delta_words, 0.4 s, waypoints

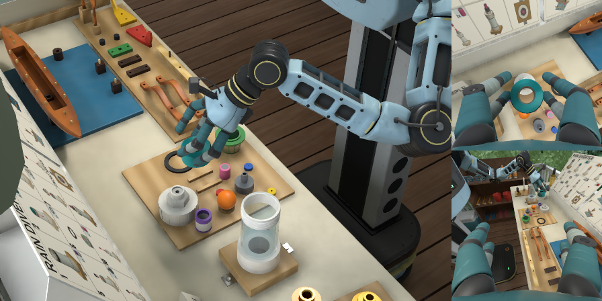R -129 747 1431, 32 41 -85, -94 2 -34, 112, tips 19 -66 131, 19 66 131, -19 66 131, -19 -66 131. L -68 887 925, -63 77 -7, -11 0 99, 47, tips 19 32 131, 19 -31 131, -19 -34 132, -19 34 131. Base. Camera 1080, 0 70 71, 100 0 0

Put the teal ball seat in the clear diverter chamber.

R right 0 tipaway 0 L right 90 up 40 near 70 ccw 13 open 1t500500500i500500500m500511498r500489498 B500500500
